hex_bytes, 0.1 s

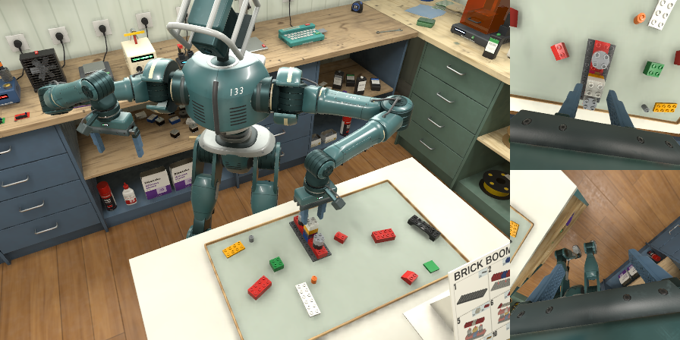R -397 672 807, 0 100 0, -98 0 18, 110. L 154 846 695, 0 100 -1, -93 -1 -38, 43. Base. Camera 958, -1 68 73, 100 2 0

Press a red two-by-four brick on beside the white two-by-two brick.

8008008008008008000008478817698078068D39C7800800800
